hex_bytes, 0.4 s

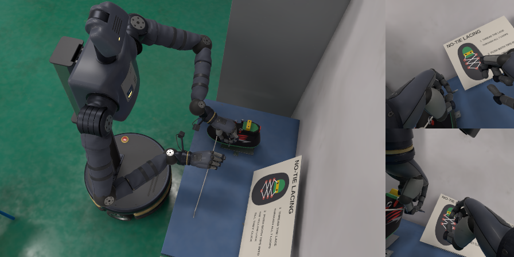R 180 1484 673, 85 53 1, 52 -82 -23, 4, tips 17 33 106, 18 61 108, 7 43 74, -10 41 66, -22 40 59. L 221 1490 760, 32 88 -36, -89 41 20, 0, tips 17 -37 106, 19 -53 108, 7 -44 67, -10 -41 60, -22 -41 55. Base. Camera 1637, 3 87 49, 100 -4 0

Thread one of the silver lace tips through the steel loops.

7CA8217C27FE7E5815F4F800800800800800800800800800800800800800800800806706530998A1476DFFF800800800800800800800800800800800800800800800800800800
